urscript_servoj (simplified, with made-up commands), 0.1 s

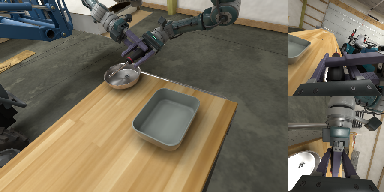R joints 47 31 -92 112 88 -31 45, 156 101 1073, -27 82 -50, -8 50 86, 34. L joints -31 14 -57 101 70 77 137, 217 115 1073, 96 28 -6, 27 -82 50, 48. Torso joints 766. Camera 419 609 1395, -30 -66 -69, -84 53 -14
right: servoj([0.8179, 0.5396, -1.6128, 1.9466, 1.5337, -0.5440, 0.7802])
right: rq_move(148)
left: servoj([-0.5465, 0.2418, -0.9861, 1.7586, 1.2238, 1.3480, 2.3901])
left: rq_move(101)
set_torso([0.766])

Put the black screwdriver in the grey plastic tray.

right: servoj([0.8182, 0.5393, -1.6121, 1.9477, 1.5336, -0.5434, 0.7800])
right: rq_move(251)
left: servoj([-0.5471, 0.2421, -0.9862, 1.7586, 1.2249, 1.3470, 2.3899])
left: rq_move(91)
